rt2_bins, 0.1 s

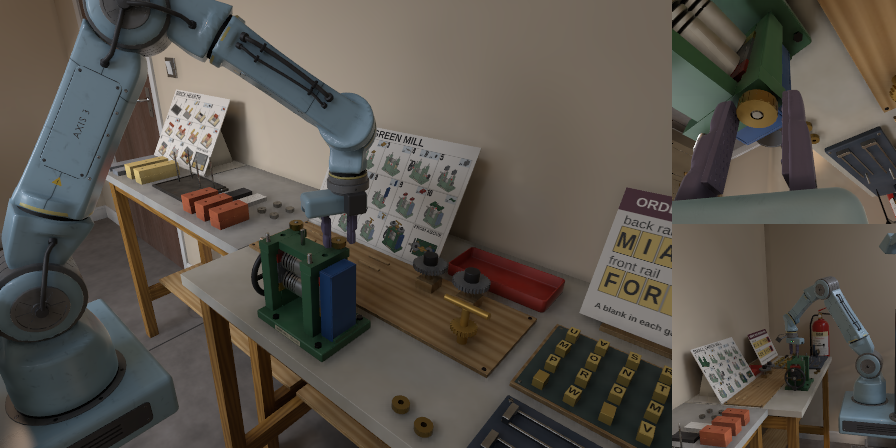R 487 -208 1031, 1 1 -100, 90 -44 0, 33. Base. Camera 0 -670 1369, 64 64 -42, 71 -71 -1

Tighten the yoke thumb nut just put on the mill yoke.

0 128 131 128 128 128 172 140 128 128 128
